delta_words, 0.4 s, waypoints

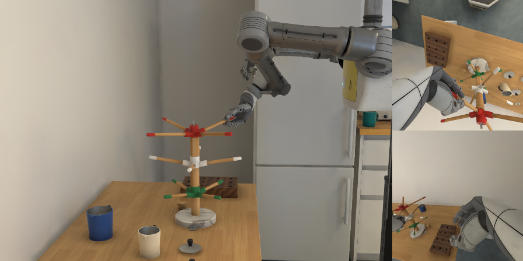R 258 158 2066, -12 77 -63, -98 0 19, 30, tips 15 28 134, 25 73 136, 7 74 135, -11 43 72. L 112 289 1655, -77 22 -59, 10 -88 -47, 2, tips 17 -40 134, 25 -57 135, 7 -60 136, -11 -44 61. Base. Camera 647, 0 19 98, 100 2 0

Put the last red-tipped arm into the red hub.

R away 1 L left 4 down 2 near 2 tipaway 0 close 2t501492497i500501499m499507497r500499500 B500500500
